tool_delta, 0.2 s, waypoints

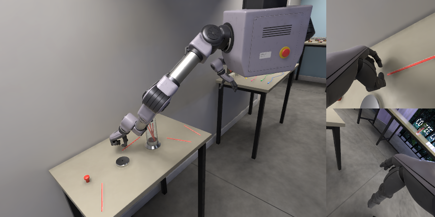R 472 629 1539, -2 100 6, 92 4 -38, 96, tips 15 -12 123, 26 105 124, 5 106 125, -16 106 122, -40 102 103. L -308 726 991, -1 100 -2, 91 0 -41, 6, tips 15 -32 109, 22 -61 110, 5 -43 74, -11 -40 66, -27 -38 59. Base. Camera 763, -3 45 89, 100 8 0

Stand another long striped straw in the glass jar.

R500500500 L501504505500502502501t500500500i500500500m500500500r500500500l500500500 B500500500
